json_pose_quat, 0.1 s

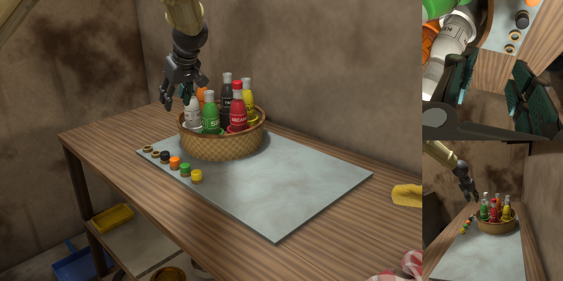R 784 63 209, 10 49 -87, -98 19 -1, 48. Camera 142 -732 581, 62 64 -45, 69 -72 -6
{"arm": {"position": [0.784, 0.063, 0.209], "rotation": [0.202, -0.615, 0.745, 0.162], "gripper": 0.048}}

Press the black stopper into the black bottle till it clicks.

{"arm": {"position": [0.764, 0.072, 0.158], "rotation": [0.201, -0.615, 0.745, 0.164]}}
